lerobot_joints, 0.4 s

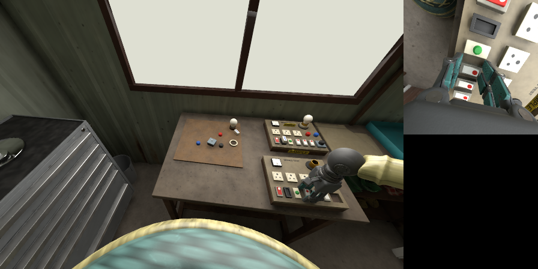R joints 145 73 16 136 85 66 -39, 478 -382 68, 1 0 -100, 100 7 1, 44. Torso joints 639. Base. Camera 130 13 690, 70 12 -71, 17 -99 0
{"j1.pos": 144.7, "j2.pos": 73.1, "j3.pos": 15.9, "j4.pos": 135.9, "j5.pos": 84.5, "j6.pos": 65.6, "j7.pos": -39.4, "grip.pos": 39, "t1.pos": 639.1, "forward.pos": 0.0, "left.pos": 0.0, "turn_left.pos": 0.0}

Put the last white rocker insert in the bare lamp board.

{"j1.pos": 144.8, "j2.pos": 73.6, "j3.pos": 16.6, "j4.pos": 136.0, "j5.pos": 84.9, "j6.pos": 66.4, "j7.pos": -39.3, "grip.pos": 29, "t1.pos": 640.4, "forward.pos": 0.1, "left.pos": 0.0, "turn_left.pos": 0.0}
